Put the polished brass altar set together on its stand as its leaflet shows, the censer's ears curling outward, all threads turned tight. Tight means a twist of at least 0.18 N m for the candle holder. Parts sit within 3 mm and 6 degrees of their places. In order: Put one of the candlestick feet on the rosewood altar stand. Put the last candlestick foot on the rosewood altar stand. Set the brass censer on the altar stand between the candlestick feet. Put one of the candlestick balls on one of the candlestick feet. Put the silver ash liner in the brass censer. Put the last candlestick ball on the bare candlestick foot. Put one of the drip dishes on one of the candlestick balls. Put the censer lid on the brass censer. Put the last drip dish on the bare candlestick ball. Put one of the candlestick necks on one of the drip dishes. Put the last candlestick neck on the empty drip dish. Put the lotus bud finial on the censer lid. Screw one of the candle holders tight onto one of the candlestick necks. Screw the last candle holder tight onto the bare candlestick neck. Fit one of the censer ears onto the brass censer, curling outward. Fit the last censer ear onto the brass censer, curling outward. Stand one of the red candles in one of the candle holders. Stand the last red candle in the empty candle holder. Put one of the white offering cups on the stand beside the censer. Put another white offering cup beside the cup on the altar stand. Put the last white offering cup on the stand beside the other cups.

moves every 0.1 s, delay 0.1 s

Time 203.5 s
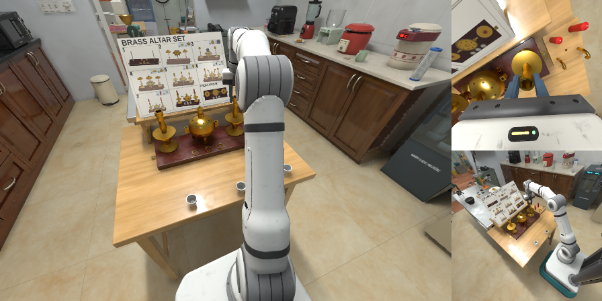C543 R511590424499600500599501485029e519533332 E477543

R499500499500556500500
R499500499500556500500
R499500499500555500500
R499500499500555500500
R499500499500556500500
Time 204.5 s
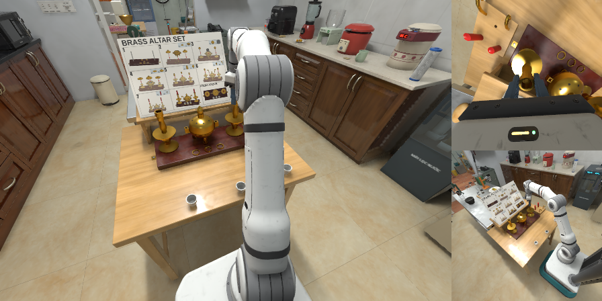C543 R511590424499600501438500422029e519533331 E477543

R499500500500552500510
R499500500500533500500
hold
R500500500
hold
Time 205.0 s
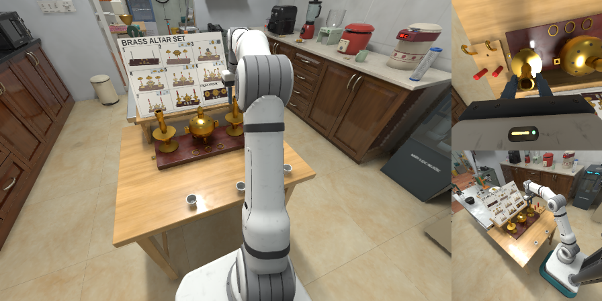C543 R511590424500600501404500471039e519533331 E477543

hold
R500500500500477500500
R500500500500454500500
R500500500500445500500
R500499500500444500500
R500499499500444500500
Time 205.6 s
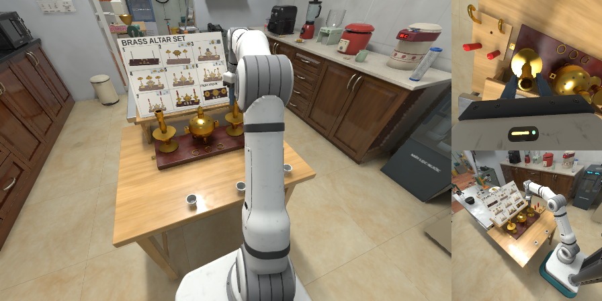C543 R511590424500600501441500419039e519533331 E477543

R500500499500444500500
R500500500500444500500
R500500500499444500500
R500500500499444500500
R500500500500444500500
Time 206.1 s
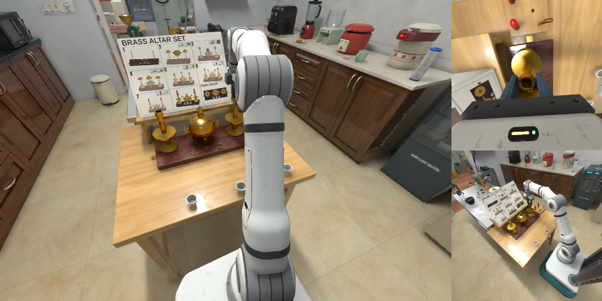C543 R511590424499600500541501409039e519533331 E477543

R500500500500444500500
R500499500500445500500
R500500500500445500500
R501500500500444500500
R501500500500444500500
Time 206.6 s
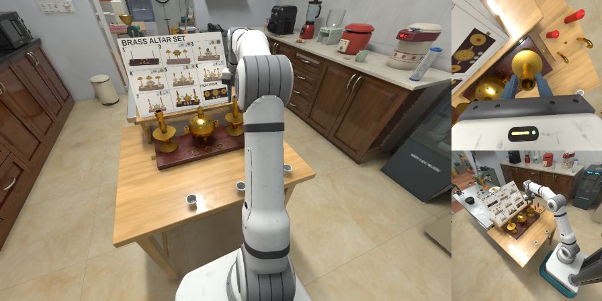C543 R511590424499600501599501489039e519533331 E477543

R500500500500444500500
R500499499500444500500
R500499499500444500500
R500500500500444500500
R500500500500444500500
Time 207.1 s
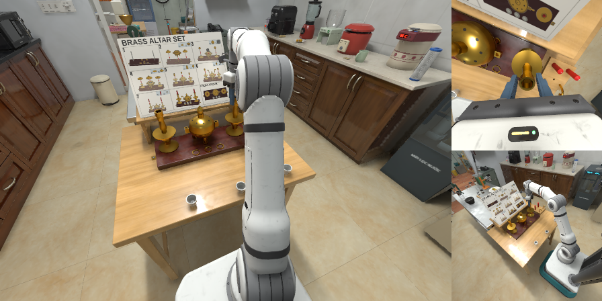C543 R511590424499600500559500580039e519533331 E477543

R500500500500445500500
R500499500500445500500
R500500500500444500500
R500500500500444500500
R500500500500444500500
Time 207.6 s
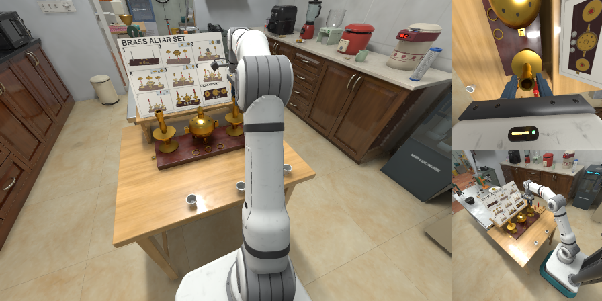C543 R511590424499600500461500592039e519533332 E477543

R500500500500444500500
R500500500500444500500
R500500500501448500500
R500499500501467500500
hold
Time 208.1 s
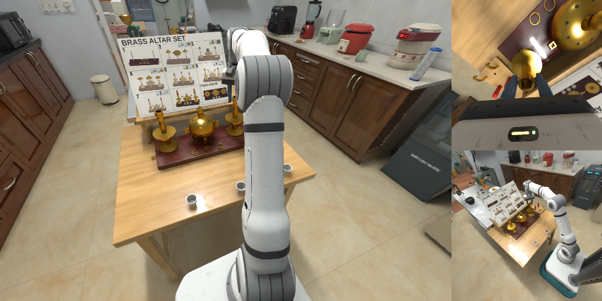C543 R511590424500600501401500515039e519533331 E477543

hold
R500500500500500500461
hold
hold
hold
hold
